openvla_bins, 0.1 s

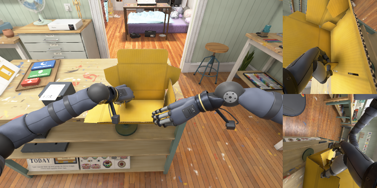R 101 80 522, -38 6 92, -77 53 -35, 91, tips 15 -6 124, 21 100 125, 4 99 125, -13 99 122, -27 98 106. L -82 41 658, -18 35 92, -87 37 -32, 0, tips 14 -37 104, 19 -51 107, 7 -45 63, -10 -43 56, -22 -41 51. Base. Head -1 42. Camera 500, 0 -75 -67

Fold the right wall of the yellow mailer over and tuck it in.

129 129 129 133 128 121 233 128 128 128 128 128 128 128 128 128 128 128 128 128 128 128 128 128 128 128 128 128 0 128 128 128 128 128 128 128 128 128 128 128 128 128 128 128 128 128 128 128 128
